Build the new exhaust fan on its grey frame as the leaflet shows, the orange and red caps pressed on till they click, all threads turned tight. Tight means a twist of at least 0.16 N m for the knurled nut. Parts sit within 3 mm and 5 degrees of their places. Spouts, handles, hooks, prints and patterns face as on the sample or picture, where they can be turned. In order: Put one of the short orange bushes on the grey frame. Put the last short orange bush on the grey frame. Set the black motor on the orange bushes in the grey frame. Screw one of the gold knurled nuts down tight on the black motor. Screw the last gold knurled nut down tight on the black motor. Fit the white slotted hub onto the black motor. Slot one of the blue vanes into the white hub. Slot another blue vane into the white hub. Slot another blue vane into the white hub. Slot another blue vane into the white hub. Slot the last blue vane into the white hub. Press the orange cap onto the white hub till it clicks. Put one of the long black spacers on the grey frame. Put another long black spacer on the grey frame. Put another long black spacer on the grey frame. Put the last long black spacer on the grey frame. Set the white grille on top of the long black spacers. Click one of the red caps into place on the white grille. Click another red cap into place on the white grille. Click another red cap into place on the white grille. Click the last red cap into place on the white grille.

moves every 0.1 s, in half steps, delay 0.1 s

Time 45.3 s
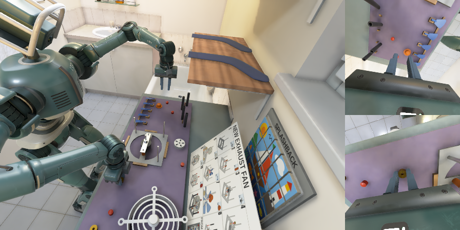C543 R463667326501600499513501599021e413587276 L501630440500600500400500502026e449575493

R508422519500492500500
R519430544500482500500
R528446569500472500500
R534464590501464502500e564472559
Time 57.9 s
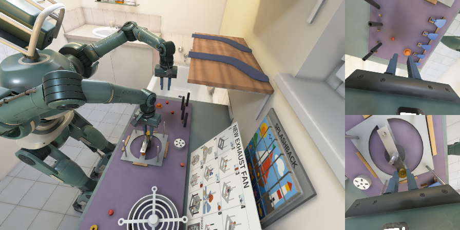C543 R483658382501600500406500535021e440567332 L501630440500600500400500502026e449575493

hold
hold
hold
hold
R502498499500472500500
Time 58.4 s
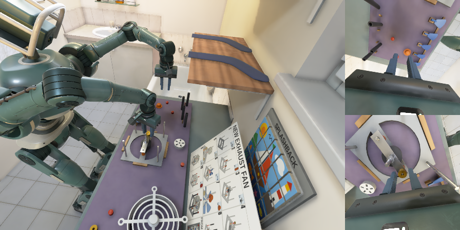C543 R483658382501600500411500545032e440566334 L501630440500600500400500502026e449575493

R499500498500442500500
R499500498498418501500
R498500501498400501500
R500500500500394500500
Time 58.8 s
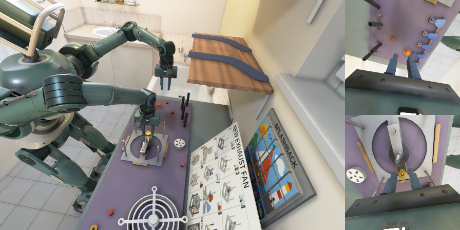C543 R483658382500600499400500498032e441569331 L501630440500600500400500502026e449575493

R500502500500392500500
R500502500500392500500
R500500500500392500500
R500500500501392502500
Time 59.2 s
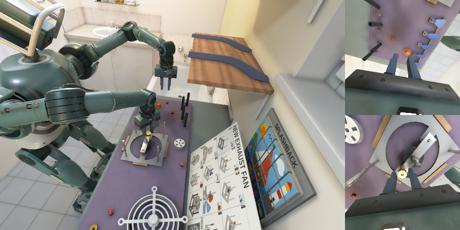C543 R484658382501600500434500425032e442574326 L501630440500600500400500502026e449575493

R498500501501392502500e504516489
R500500500500392500500
R500500500500392500500
R500502500500392500500
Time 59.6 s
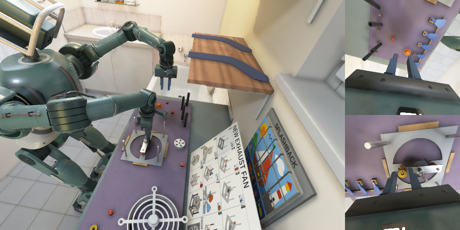C543 R483658382500600500511500401032e444578323 L501630440500600500400500502026e449575493

R500502500500392500500
R500500500500392500500
R500500500500392500500
R500500500500392500500e502510496
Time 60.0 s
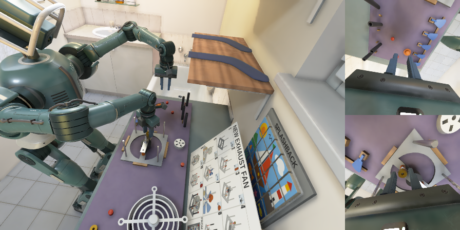C543 R484658382500600500580499440032e444583321 L501630440500600500400500502026e449575493

R498500501501392502500
R500500503500392500500
R500500500500392500500
R500500500500392500500
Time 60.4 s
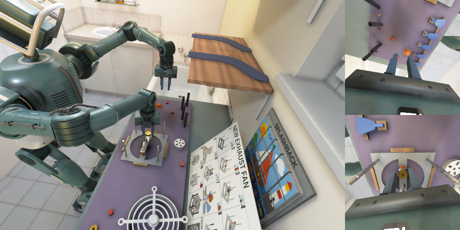C543 R483658382501600500598500520032e445586320 L501630440500600500400500502026e449575493

R500500500501394502500
R500500500501390502500e500508497
R500500500500390500500
R500500500500392500500
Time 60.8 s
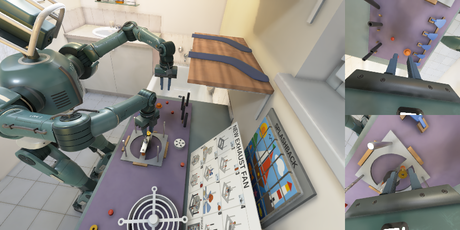C543 R484658382500600500552500585032e445589318 L501630440500600500400500502026e449575493

R500500500500392500500
R500500500500392500500
R500500500500394500494
R500500500500410500500e500500500
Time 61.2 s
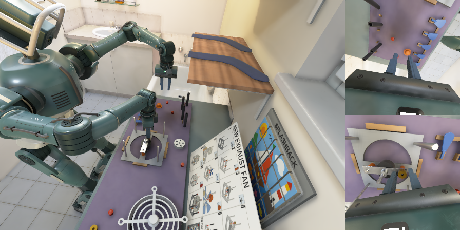C543 R483658382500600500473500596032e446592318 L501630440500600500400500502026e449575493

R500502500500432500500
R500500500500460500500
R500500500
hold
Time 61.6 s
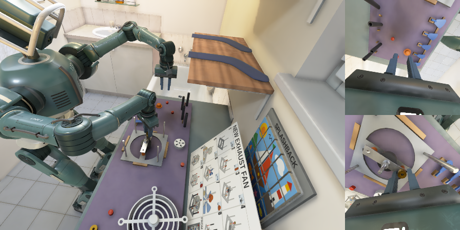C543 R483658382500600500435500576026e446593318 L501630440500600500400500502026e449575493

hold
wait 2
R500500500500528500495
R500500500500558500500
R500500500500582500495
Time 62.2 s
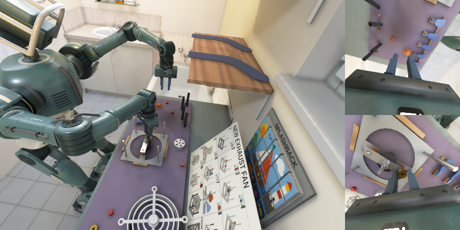C543 R483658382500600500442500581023e446592318 L501630440500600500400500502026e449575493

R500500500500600500500
R500500500500606500495
R500500500500610500500e499484506
R500500500500610500500
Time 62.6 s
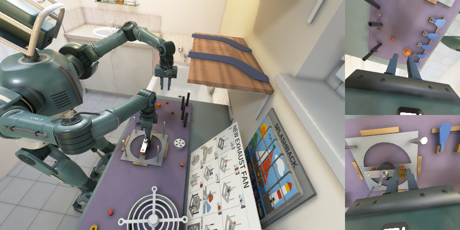C543 R483658382500600500509500600022e445591318 L501630440500600500400500502026e449575493

R500500500500610500500
R500500500500610500500
R500500500500606500500
R500500500500608500500
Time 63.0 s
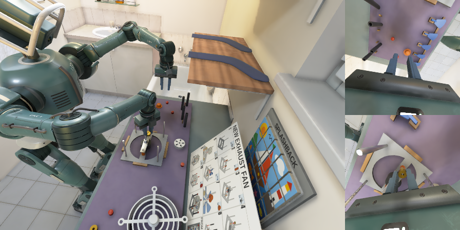C543 R484658382500600500586500552022e445588319 L501630440500600500400500502026e449575493

R500500500500610500500e498482507
R499500498498610501500
R499500498498608501500
R500500500500608500500
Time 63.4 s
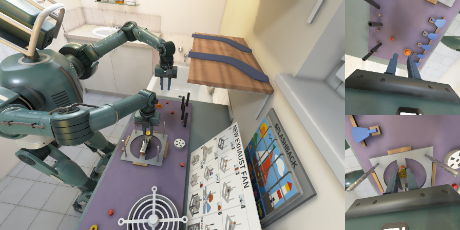C543 R483658382500600500598500482022e445585320 L501630440500600500400500502026e449575493

R500500500500608500500
R500500500499608498500e496476511
R500500500499608498500
R500500500500610500500
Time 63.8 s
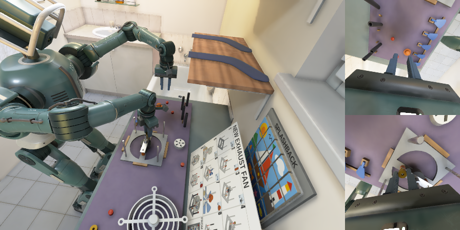C543 R483658382500600500553500415022e444582321 L501630440500600500400500502026e449575493

R502500499500610500500
R502500499500608500500
R500500500500608500500
R500500500500608500500e495476516
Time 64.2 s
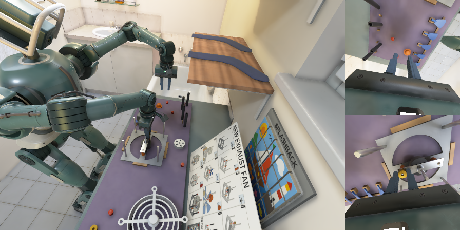C543 R483658382501600500463500407022e443577324 L501630440500600500400500502026e449575493

R500500500500610500500
R500500500500610500500
R500500500500606500500
R502500499500608500505
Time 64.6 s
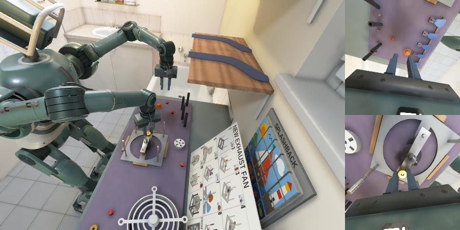C543 R483659382501600500410501456022e442573327 L501630440500600500400500502026e449575493

R502500499500606500505
R502500499500590500500
R500500500500570500500
R500500500500538500500
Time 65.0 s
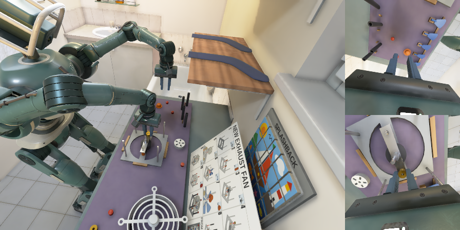C543 R484659382501600500405501530021e441568331 L501630440500600500400500502026e449575493

R500500500500512500500
hold
hold
R500500500500498500511
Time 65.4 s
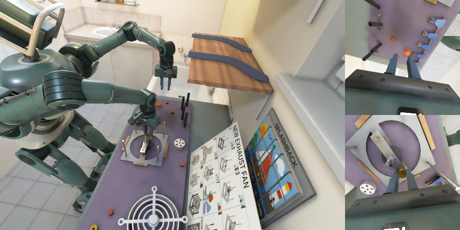C543 R484659382501600500411500546021e440567332 L501630440500600500400500502026e449575493

R500500500500494500500
R500500500500472500500
R500500500500446500500
R500500500500420500500
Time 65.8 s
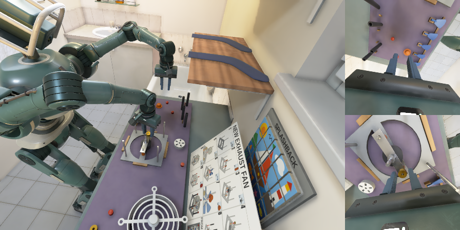C543 R483659382501600500407500538032e441568332 L501630440500600500400500502026e449575493

R498500501498400501500
R500500500500392500500e506518485
R500500500500392500500
R500500500500390500500
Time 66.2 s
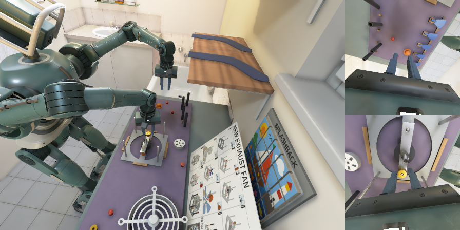C543 R484659382500600500405500469032e442572328 L501630440500600500400500502026e449575493

R500502500500392500500
R500500500500392500500
R498500501500392500500
R500500500500392500500
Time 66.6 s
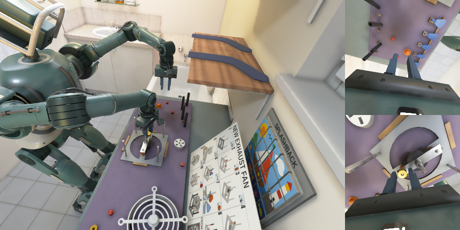C543 R483658382500600500460500408032e443577324 L501630440500600500400500502026e449575493

R500500500500390500500
R500500500500392500500
R500500500500392500500e502514493
R500502500500392500500
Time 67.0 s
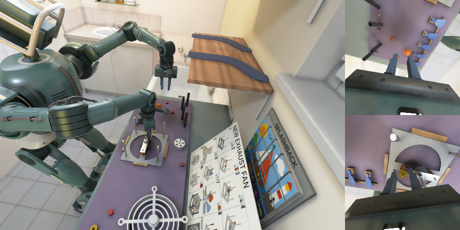C543 R484658382501600500541500409032e444582321 L501630440500600500400500502026e449575493

R500500500500392500500
R498500501500392500500
R498500501500392500500
R500500500500392500500e502512496
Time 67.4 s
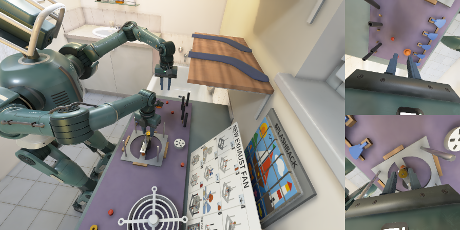C543 R483658382501600500595499469032e445585320 L501630440500600500400500502026e449575493

R500502500500390500500
R500500500500390500500
R500500500498392501500
R500500500498392501500e500510497
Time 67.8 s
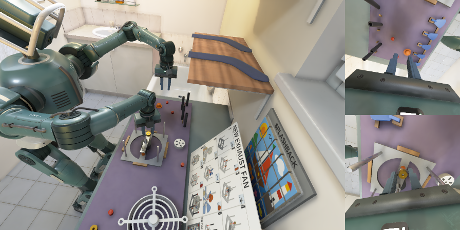C543 R483658382501600500587499549032e445589319 L501630440500600500400500502026e449575493

R500500500501392502500
R500500500501390502500
R500500500500390500500e500508497
R500500500500392500500
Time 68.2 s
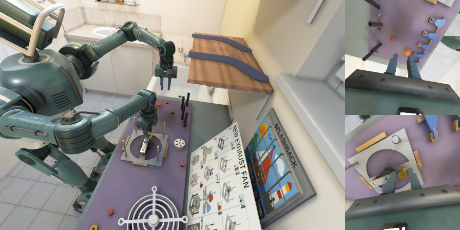C543 R483658382500600500522500598032e445592318 L501630440500600500400500502026e449575493

R500500500500394500494
R500502500500408500500
R500500500500430500500
R500500500500462500500
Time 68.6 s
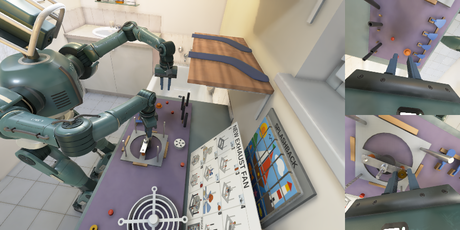C543 R483659382500600500448500585026e446594317 L501630440500600500400500502026e449575493

R500500500500486500500
R500500500500498500500
hold
R500500500500506500495e501492504
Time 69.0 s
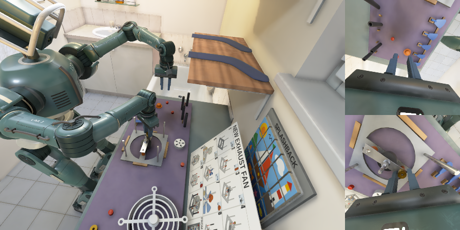C543 R483659382500600500433500575026e446594317 L501630440500600500400500502026e449575493

R500500500500528500500
R500500503500556500495
R500500500500582500500
R500500500500598500495
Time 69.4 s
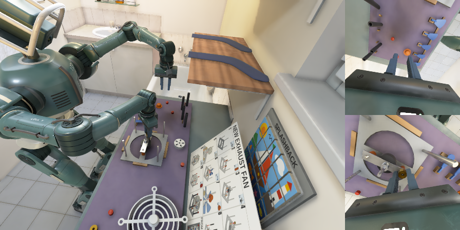C543 R483659382500600500452500588022e446593318 L501630440500600500400500502026e449575493

R500500500500606500500
R500500500500610500500e498482504
R500500500500610500500
R500500500499608498500
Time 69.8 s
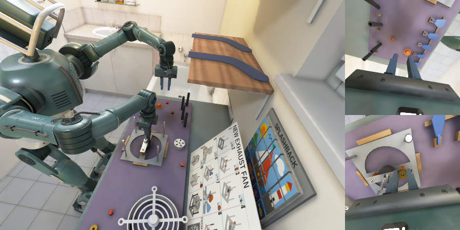C543 R483659382500600500528500596022e445591318 L501630440500600500400500502026e449575493

R500500500500608500500
R500498500500602500500
R499498498500578500505
R500500500500476500500
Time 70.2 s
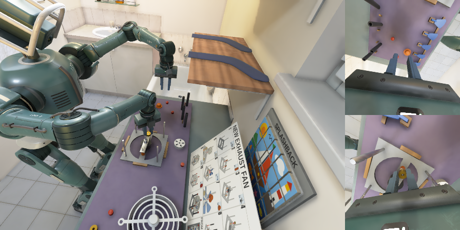C543 R484659382501600500592500540022e445588319 L501630440500600500400500502026e449575493

hold
hold
hold
R502500499500498500505
R502500499500506500500
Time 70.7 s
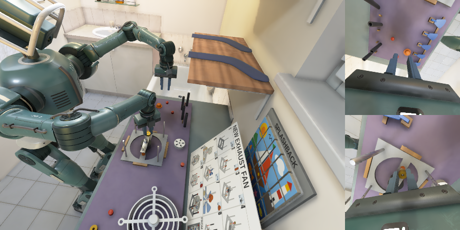C543 R483659382500600500583500555021e445589319 L501630440500600500400500502026e449575493

R502500499500524500500
R500500500500542500500
R500500500500552500500
R500500500500548500500e498486504
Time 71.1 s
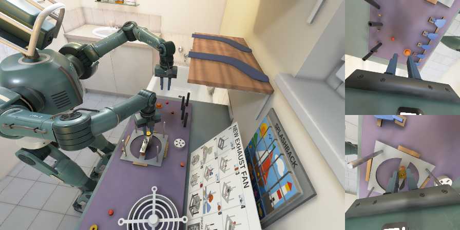C543 R484659382500600500591500541021e445589319 L501630440500600500400500502026e449575493

R499500498500526500500
R497500500500508500505
hold
hold
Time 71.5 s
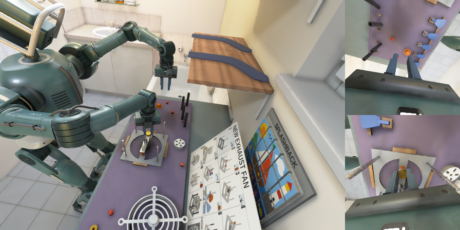C543 R484659382501600500598499521022e445587319 L501630440500600500400500502026e449575493

hold
hold
R499500498498508501492
R499500498498516501500
R497500500500520500500
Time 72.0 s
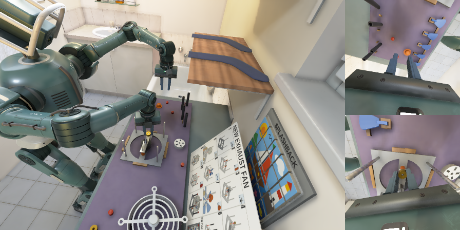C543 R484659382501600500599499517022e445587319 L501630440500600500400500502026e449575493

R497500500500518500500
R497500500500512500500
hold
hold
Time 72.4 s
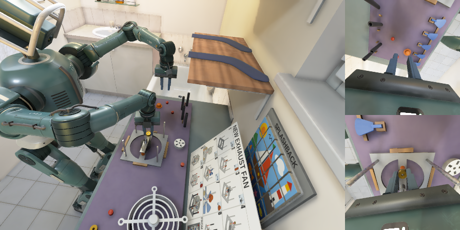C543 R484659382501600500600499506022e445587320 L501630440500600500400500502026e449575493

R497500500501508502490
R497500500501516502500
R497500500498518501500
R497500500498516501500
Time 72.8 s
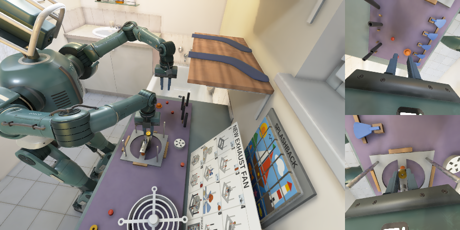C543 R484659382501600500600499499022e445587319 L501630440500600500400500502026e449575493

R497500500500510500500
hold
hold
R500500500500498500510
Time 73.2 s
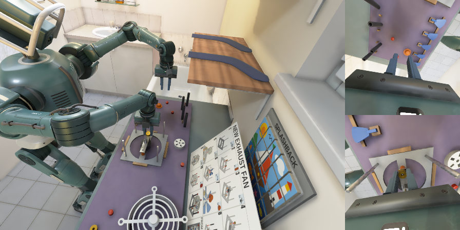C543 R483659382501600500600499492021e445586320 L501630440500600500400500502026e449575493

R500500500500494500500
R500500500500472500500
R500500500500446500500
R500500500500422500500
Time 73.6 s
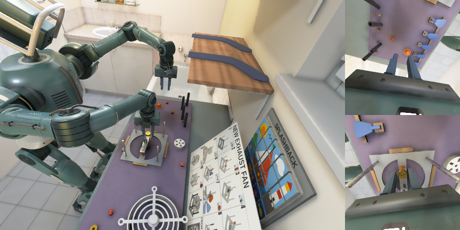C543 R483659382501600500600499508031e445587319 L501630440500600500400500502026e449575493

R500498500500404500500
R500500500500396500500
R500500500500394500500
R500500500500394500500e500508497
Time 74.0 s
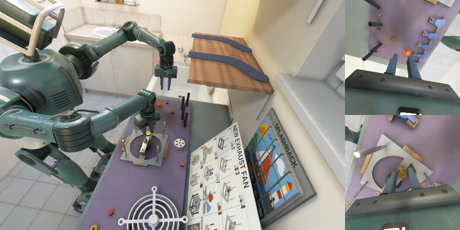C543 R483658382501600500561499579031e445590318 L501630440500600500400500502026e449575493

R500500500500394500500
R500500500500394500500
R500500500500394500500
R500500500500394500500e501502502
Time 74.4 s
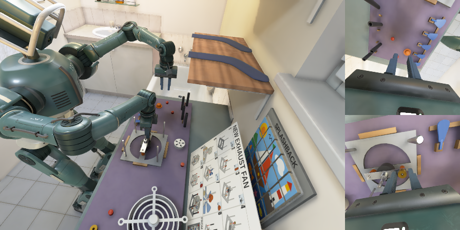C543 R483658382500600501495500600031e445592318 L501630440500600500400500502026e449575493

R500502500500396500494
R500500500500412500500
R500500500500432500500
R500500500500464500500
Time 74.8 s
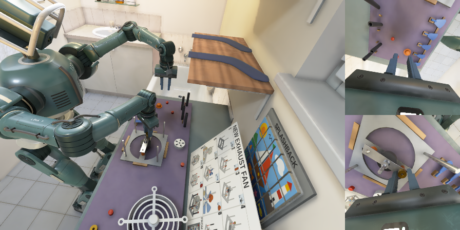C543 R483659382500600500431500572025e446593317 L501630440500600500400500502026e449575493

R500500500500488500500
hold
hold
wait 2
R500500500500528500475
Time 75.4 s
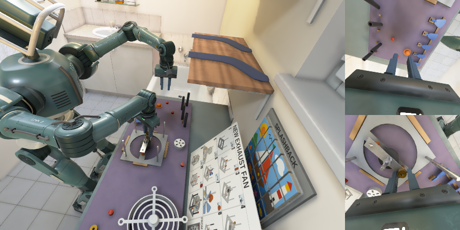C543 R483659382500600500423500564025e446594317 L501630440500600500400500502026e449575493

R500500500500556500500
R500500500500580500500
R500500500500596500500
R500500500500602500500
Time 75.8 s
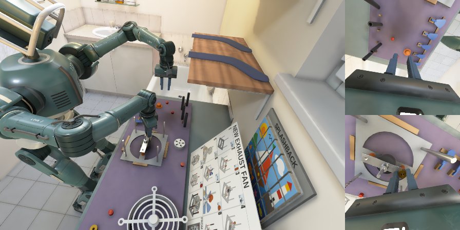C543 R484659382501600500461500592021e446593317 L501630440500600500400500502026e449575493

R498500501500466500500
hold
hold
hold
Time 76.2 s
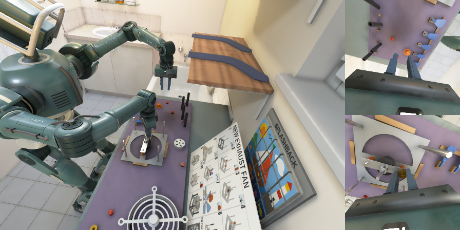C543 R483659382501600500458500591021e446594317 L501630440500600500400500502026e449575493

hold
R502500499500516500500
R502500499500538500500
R500500500500550500500
